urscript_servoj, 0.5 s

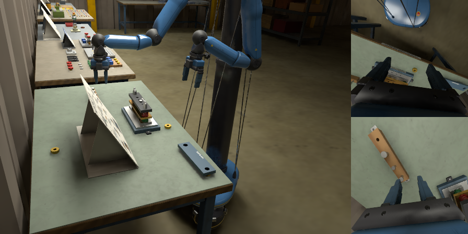R joints 9 29 68 0 -96 -66, 600 -297 131, 0 0 -100, -83 55 0, 42. L joints -25 -20 138 0 -111 22, 294 114 201, 11 -5 -99, 6 100 -5, 94. Torso joints 845. Base. Camera 1240 1159 691, -57 -69 -44, -79 61 5
servoj([0.1555, 0.4976, 1.1785, 0.0022, -1.6723, -1.1434]) # right
rq_move(141) # right
servoj([-0.4439, -0.3482, 2.4104, -0.0017, -1.9372, 0.3833]) # left
rq_move(0) # left
set_torso([0.845])
set_base([0.000, 0.000, 0.0000])

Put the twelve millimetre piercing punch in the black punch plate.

servoj([0.3083, 0.6209, 0.8984, -0.0028, -1.5232, -1.2960]) # right
servoj([-0.4425, -0.3484, 2.4104, -0.0015, -1.9373, 0.3820]) # left
set_base([0.000, 0.000, -0.0001])
